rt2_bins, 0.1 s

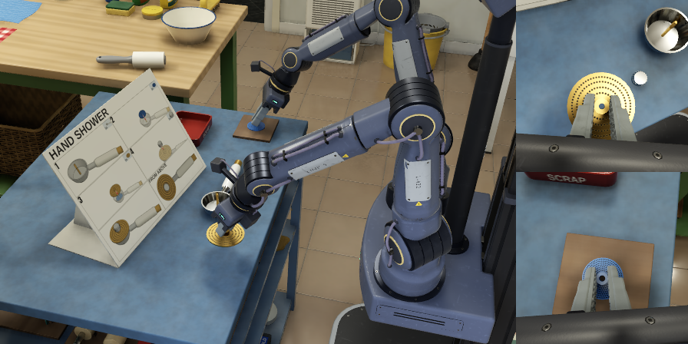R 539 -295 35, 48 11 -87, 23 -97 0, 12. L 467 240 86, 41 -22 -89, -47 -88 0, 17. Base. Camera 131 1280 1030, 20 -78 -59, -97 -25 1

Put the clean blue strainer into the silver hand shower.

0 128 131 140 128 128 130 255 128 128 128 128 128 128 255 128 128 128
